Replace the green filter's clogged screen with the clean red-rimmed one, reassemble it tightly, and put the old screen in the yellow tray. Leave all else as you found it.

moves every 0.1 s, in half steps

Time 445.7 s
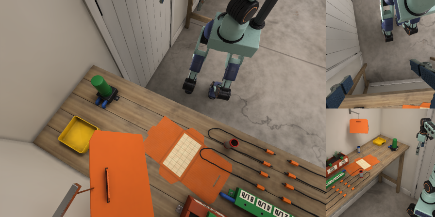C569 R513603398501600501596500471138e592541433

hold
B504498500
B513493500
B525486500
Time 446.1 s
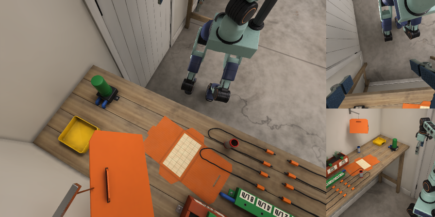C569 R510603396500600500596500471138e591541431

B536480501
B545475501
B551472501
B553471501
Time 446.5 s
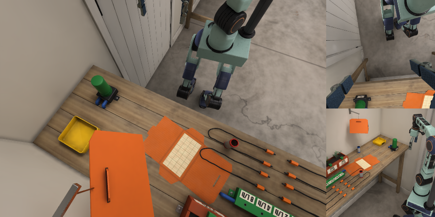C569 R494604379501600501596500471138e575541416

B551472501
B546475500
B539479500
B528485500
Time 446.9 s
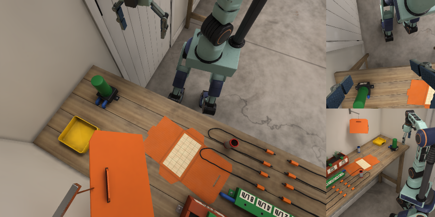C569 R479604365501600501596499471138e558541399

B516492501
hold
hold
hold
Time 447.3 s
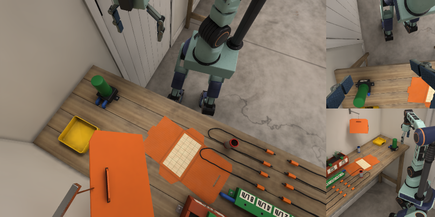C569 R476603362501600501596500471138e555541396

hold
hold
hold
R491502496500518500460
R480506488498540501460
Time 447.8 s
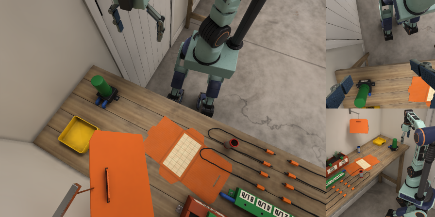C569 R476604361501600501594500466138e555541396

R467510479498568501460
R458512475500590500460
R453516470500600500471
R452516468500604500500
